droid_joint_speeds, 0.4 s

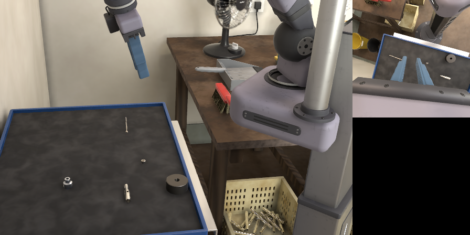R joints -51 24 84 -10 88 1, 333 263 222, -3 -33 -94, -79 58 -18, 30. Torso joints 810. Camera -334 1076 634, 51 -73 -46, -81 -58 3

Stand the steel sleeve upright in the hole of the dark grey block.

[-0.57, 0.53, -0.29, -0.26, 0.04, -0.62, 0.76, 0.000]
